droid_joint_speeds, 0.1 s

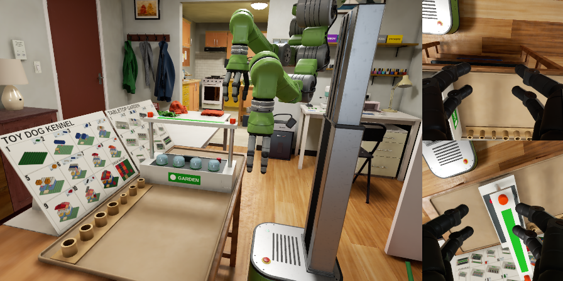R joints -64 31 45 37 122 145 111, 332 308 348, 2 3 -100, 26 97 3, 64, tips 18 -40 146, 18 40 147, -18 38 147, -18 -38 147. L joints 69 -17 55 69 52 -138 -104, 223 560 197, 0 0 -100, -4 100 0, 60, tips 18 38 146, 18 -38 146, -18 -38 146, -18 38 146. Torso joints 835. Base. Camera 200 1218 453, 23 -93 -29, -97 -25 3

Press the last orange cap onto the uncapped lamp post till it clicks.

[-0.05, -0.30, 0.75, -0.25, -0.45, 0.52, -0.40, 0.51, 0.000, 0.000, 0.000, 0.000, 0.000, 0.000, 0.000, 0.000, 0.000, 0.000, 0.000, 0.000, 0.00, 0.02, -0.01, -0.01, -0.01, 0.01, 0.00, 0.52, 0.000, 0.000, 0.000, 0.000, 0.000, 0.000, 0.000, 0.000, 0.000, 0.000, 0.000, 0.000, 0.000, 0.000, 0.000, 0.00]
